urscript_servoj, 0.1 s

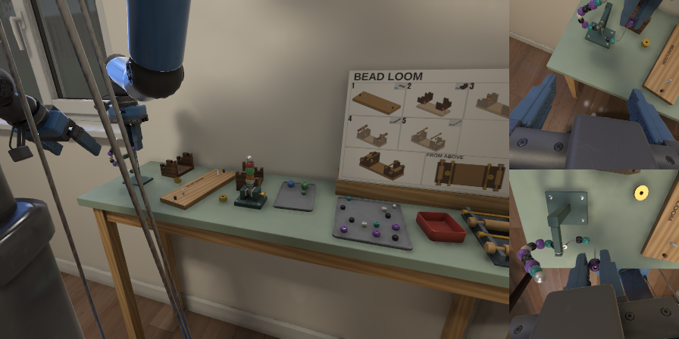R joints -30 26 72 0 -98 44, 521 38 965, 0 0 -100, -24 -97 0, 17. L joints -21 -33 130 -7 -54 11, 372 127 1007, 67 -15 -73, -22 -98 0, 94. Torso joints 831. Base. Camera -312 -246 1197, 92 -10 -37, -11 -99 -2
servoj([-0.5203, 0.4456, 1.2581, 0.0018, -1.7077, 0.7664]) # right
rq_move(210) # right
servoj([-0.3687, -0.5762, 2.2636, -0.1235, -0.9432, 0.1847]) # left
rq_move(0) # left
set_torso([0.831])
set_base([0.000, 0.000, 0.0000])

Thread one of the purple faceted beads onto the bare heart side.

servoj([-0.5204, 0.4453, 1.2476, 0.0018, -1.6957, 0.7664]) # right
rq_move(254) # right
set_base([0.000, 0.000, 0.0001])
